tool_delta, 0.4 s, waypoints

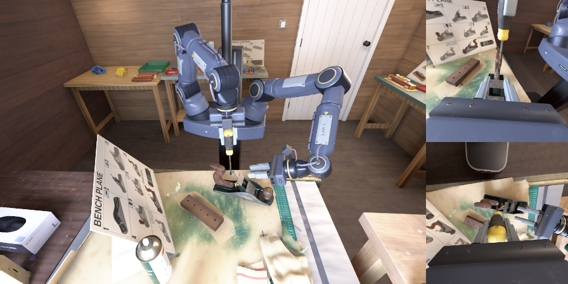R 37 413 562, 5 100 -1, 100 -5 -8, 32. L 123 533 526, -87 37 31, 34 0 94, 30. Base. Camera 670, -3 59 80, 100 5 0

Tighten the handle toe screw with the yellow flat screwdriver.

R499501542500500500469 L500500500 B500500500
